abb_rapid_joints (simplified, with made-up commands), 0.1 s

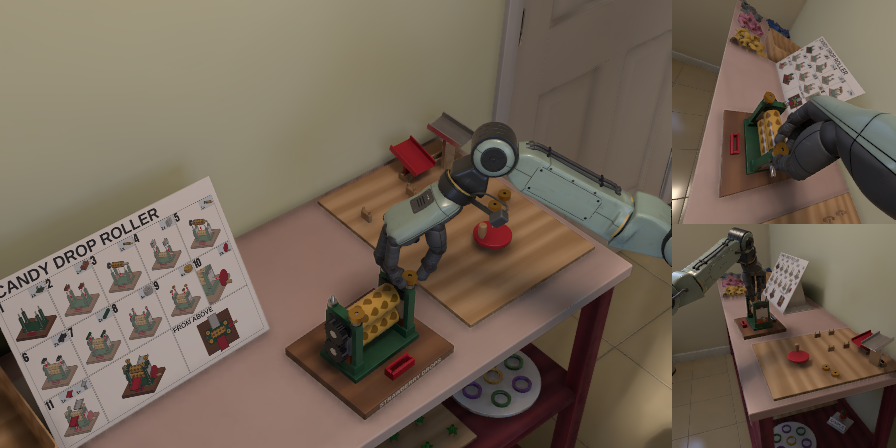R joints -28 12 102 13 -80 -20, 540 318 172, 0 0 -100, 64 77 0, 16, tips 19 39 148, 32 75 150, 7 74 149, -13 51 68. Torso joints 829. Base. Camera -197 1321 1358, 51 -56 -66, -74 -67 0
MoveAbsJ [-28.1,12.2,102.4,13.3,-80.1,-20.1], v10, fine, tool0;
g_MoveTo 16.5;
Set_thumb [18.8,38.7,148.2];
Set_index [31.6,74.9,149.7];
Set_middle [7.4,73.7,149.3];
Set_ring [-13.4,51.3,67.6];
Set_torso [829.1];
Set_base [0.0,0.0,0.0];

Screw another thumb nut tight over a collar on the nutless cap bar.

MoveAbsJ [-32.9,10.6,104.7,0.3,-78.4,-0.5], v600, fine, tool0;
g_MoveTo 1.4;
Set_thumb [21.8,61.2,140.7];
Set_index [28.6,62.9,145.7];
Set_middle [7.4,63.6,145.3];
Set_ring [-13.3,50.9,67.8];
